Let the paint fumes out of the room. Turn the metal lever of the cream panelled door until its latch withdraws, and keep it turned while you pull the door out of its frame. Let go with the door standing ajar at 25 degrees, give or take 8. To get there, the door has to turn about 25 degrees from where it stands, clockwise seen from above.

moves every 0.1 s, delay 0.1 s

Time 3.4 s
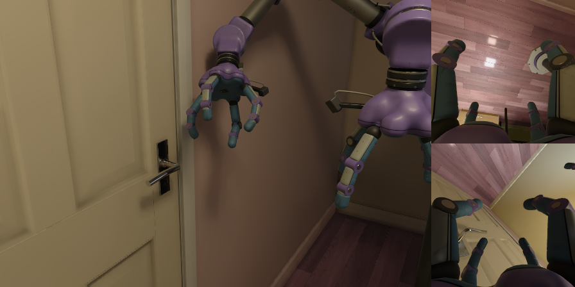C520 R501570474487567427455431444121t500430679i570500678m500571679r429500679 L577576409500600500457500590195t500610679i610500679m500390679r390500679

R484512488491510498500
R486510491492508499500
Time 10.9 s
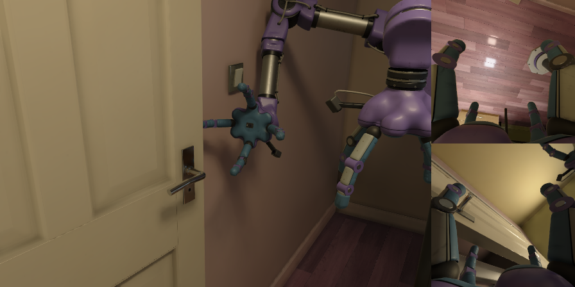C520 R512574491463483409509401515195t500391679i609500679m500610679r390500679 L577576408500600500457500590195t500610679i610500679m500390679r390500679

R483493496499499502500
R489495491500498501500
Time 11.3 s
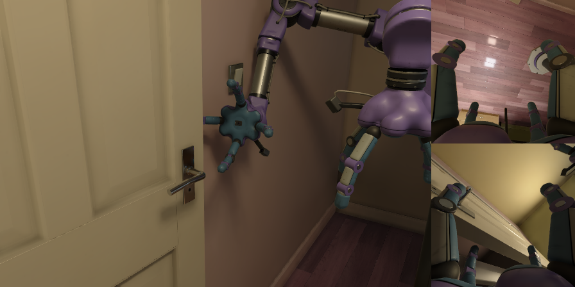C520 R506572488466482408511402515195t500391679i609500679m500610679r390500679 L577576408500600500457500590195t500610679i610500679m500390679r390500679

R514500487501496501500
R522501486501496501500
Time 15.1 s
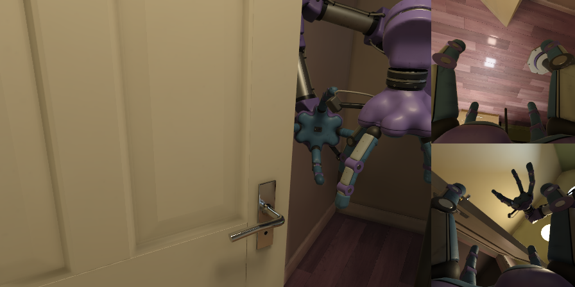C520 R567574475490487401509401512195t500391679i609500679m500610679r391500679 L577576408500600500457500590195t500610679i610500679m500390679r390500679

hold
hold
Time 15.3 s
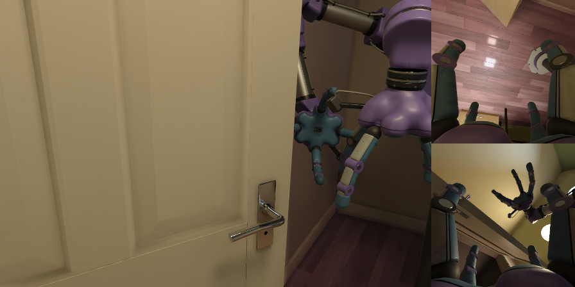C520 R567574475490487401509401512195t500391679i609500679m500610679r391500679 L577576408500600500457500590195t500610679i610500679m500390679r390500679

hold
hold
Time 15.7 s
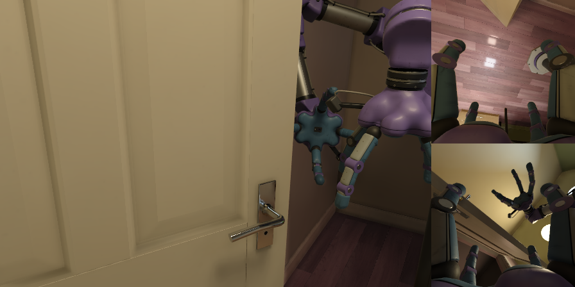C520 R567574475490487401509401512195t500391679i609500679m500610679r391500679 L577576408500600500457500590195t500610679i610500679m500390679r390500679

done
